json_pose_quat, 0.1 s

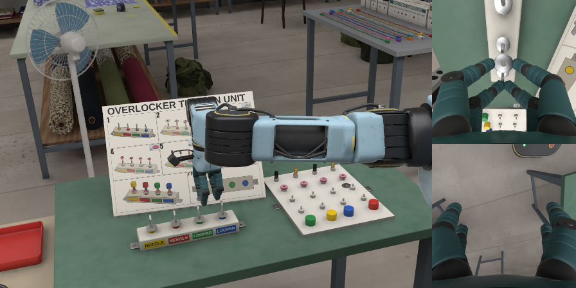R 360 -307 279, 0 0 -100, 0 100 0, 112, tips 19 -66 131, 19 66 131, -19 66 131, -19 -66 131. L 324 574 105, 0 -1 -100, 96 29 0, 21, tips 19 18 131, 19 -20 131, -19 -5 131, -19 7 131. Base. Camera -801 492 770, 90 5 -42, 3 -100 -5
{"right": {"position": [0.360, -0.307, 0.279], "rotation": [0.001, 0.000, -1.000, 0.000], "gripper": 0.112, "thumb": [0.019, -0.066, 0.131], "index": [0.019, 0.066, 0.131], "middle": [-0.019, 0.066, 0.131], "ring": [-0.019, -0.066, 0.131]}, "left": {"position": [0.324, 0.574, 0.105], "rotation": [0.004, 0.597, 0.802, -0.003], "gripper": 0.021, "thumb": [0.019, 0.018, 0.131], "index": [0.019, -0.020, 0.131], "middle": [-0.019, -0.005, 0.131], "ring": [-0.019, 0.007, 0.131]}, "base": [0.000, 0.000, 0.000]}

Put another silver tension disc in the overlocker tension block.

{"right": {"position": [0.361, -0.307, 0.279]}, "left": {"position": [0.319, 0.584, 0.101], "rotation": [0.001, 0.597, 0.802, -0.001], "gripper": 0.006, "thumb": [0.019, 0.015, 0.130], "index": [0.019, -0.013, 0.129], "middle": [-0.019, 0.002, 0.128], "ring": [-0.019, 0.000, 0.128]}}
